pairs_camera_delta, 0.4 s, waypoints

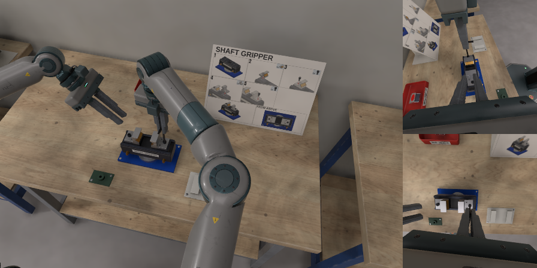R -127 -18 908, -3 56 83, 94 29 -16, 5. L -269 -55 917, 59 57 57, -25 80 -55, 20. Base. Camera 941, 3 -56 -83

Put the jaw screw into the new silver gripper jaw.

R: position x=+0 y=+1 z=+1 rotation rx=-0.7 ry=+12.4 rz=+18.2 grip=-5 | L: position x=+0 y=+0 z=+0 | base forward=+0 left=+0 turn_left=+0.0
